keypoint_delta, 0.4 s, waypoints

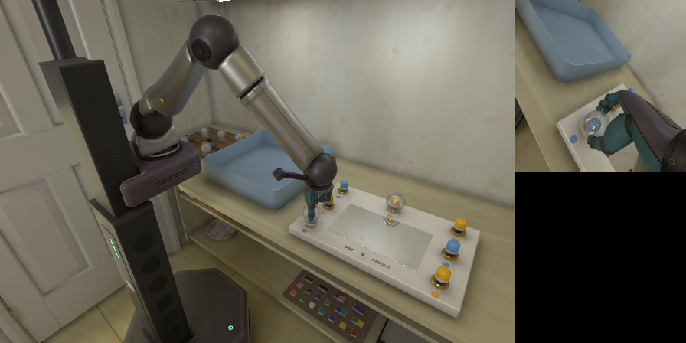R 138 522 665, -1 100 0, 23 0 97, 48, tips 16 16 124, 24 78 125, 7 78 125, -10 43 56, -22 42 51. Base. Camera 606, -3 49 87, 100 5 0

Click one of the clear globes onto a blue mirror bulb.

R496503500505500515498499486t501532492i499484497m499485496r500500500l500500500 B500500500
